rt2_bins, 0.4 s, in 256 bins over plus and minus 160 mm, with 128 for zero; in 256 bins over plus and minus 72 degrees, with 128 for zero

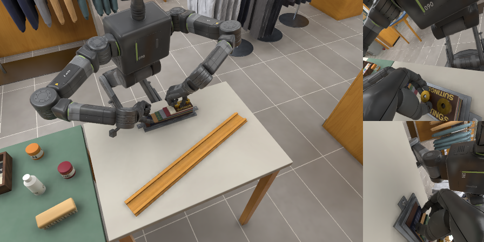R 366 -186 33, 16 60 -78, -96 27 0, 12, tips 14 28 124, 15 67 125, 6 43 73, -10 41 65, -21 40 59. L 404 -55 70, 0 0 -100, 83 55 0, 22, tips 15 -27 125, 24 -64 125, 6 -65 125, -10 -40 66, -22 -39 59. Base. Camera 1026 -527 872, -50 40 -76, 63 78 0

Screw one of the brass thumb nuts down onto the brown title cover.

0 128 128 128 128 128 128 222 128 128 128 128 128 128 128 128 128 128 128 128 128 128 128 128 128 128 128 128 87 248 131 106 118 126 141 123 127 142 123 128 128 126 129 128 126 128 128 128
